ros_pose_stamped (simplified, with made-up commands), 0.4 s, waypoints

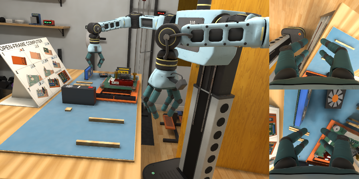R 489 -398 116, -1 1 -100, -100 1 1, 33, tips 19 -25 131, 19 25 131, -19 25 131, -19 -25 131. L 402 320 142, 0 -1 -100, 100 4 0, 31, tips 19 24 131, 19 -23 131, -19 -24 131, -19 24 131. Base. Camera 666 766 396, -34 -87 -35, -94 34 6
right_pose: {position: {x: 0.4886, y: -0.3979, z: 0.1157}, orientation: {x: -0.704, y: 0.710, z: 0.008, w: 0.002}}
right_gripper: {position: 0.0330}
right_thumb: {thumb_x: 0.0187, thumb_y: -0.0245, thumb_z: 0.1307}
right_index: {index_x: 0.0186, index_y: 0.0246, index_z: 0.1311}
right_middle: {middle_x: -0.0186, middle_y: 0.0247, middle_z: 0.1313}
right_ring: {ring_x: -0.0186, ring_y: -0.0246, ring_z: 0.1309}
left_pose: {position: {x: 0.4021, y: 0.3199, z: 0.1417}, orientation: {x: 0.694, y: 0.720, z: -0.001, w: 0.003}}
left_gripper: {position: 0.0308}
left_thumb: {thumb_x: 0.0187, thumb_y: 0.0237, thumb_z: 0.1312}
left_index: {index_x: 0.0186, index_y: -0.0233, index_z: 0.1309}
left_middle: {middle_x: -0.0186, middle_y: -0.0236, middle_z: 0.1313}
left_ring: {ring_x: -0.0186, ring_y: 0.0236, ring_z: 0.1308}
base: {forward: 0.0000, left: 0.0000, turn_left: 0.000}

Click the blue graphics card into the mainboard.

right_pose: {position: {x: 0.5262, y: -0.4640, z: 0.0987}, orientation: {x: -0.565, y: 0.825, z: 0.001, w: 0.000}}
right_gripper: {position: 0.0329}
right_index: {index_x: 0.0186, index_y: 0.0250, index_z: 0.1307}
right_middle: {middle_x: -0.0186, middle_y: 0.0248, middle_z: 0.1309}
right_ring: {ring_x: -0.0186, ring_y: -0.0247, ring_z: 0.1310}
left_pose: {position: {x: 0.4022, y: 0.3198, z: 0.1416}, orientation: {x: 0.694, y: 0.720, z: -0.002, w: 0.003}}
left_gripper: {position: 0.0310}
left_thumb: {thumb_x: 0.0187, thumb_y: 0.0231, thumb_z: 0.1311}
left_index: {index_x: 0.0186, index_y: -0.0230, index_z: 0.1309}
left_middle: {middle_x: -0.0186, middle_y: -0.0237, middle_z: 0.1312}
left_ring: {ring_x: -0.0186, ring_y: 0.0237, ring_z: 0.1307}
base: {forward: 0.0000, left: -0.0001, turn_left: 0.000}
